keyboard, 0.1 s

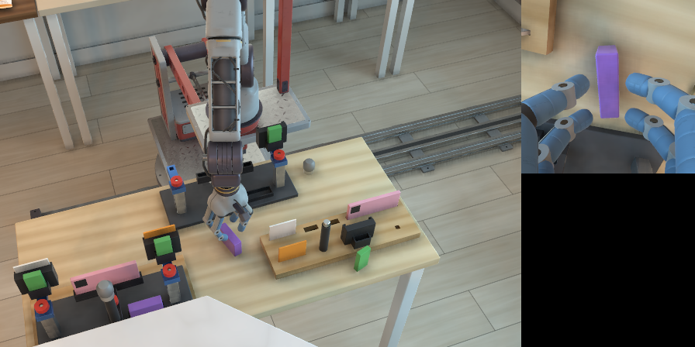R -80 1234 943, -1 100 0, -82 -1 -57, 31, tips 18 -24 147, 18 24 147, -18 24 147, -18 -23 147. Base. Camera 1311, 0 74 67, 100 0 0

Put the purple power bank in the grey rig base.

> f7
